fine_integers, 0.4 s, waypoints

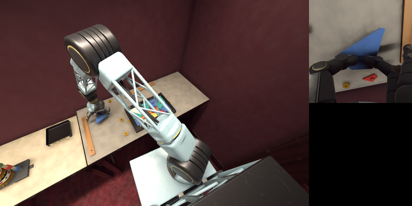R 650 361 900, 1 3 -100, 19 98 4, 7, tips 0 -17 157, 30 109 170, 0 13 160, -30 109 170. Base. Head -24 52. Camera 9 174 1705, 57 -25 -79, -40 -92 0
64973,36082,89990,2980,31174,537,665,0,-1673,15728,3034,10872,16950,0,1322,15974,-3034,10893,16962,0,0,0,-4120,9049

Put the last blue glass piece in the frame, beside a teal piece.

62848,26014,92640,9137,29926,603,0,0,-332,14979,3034,9974,17386,0,-878,14574,-3034,10799,16998,21,0,-1,-4126,9047
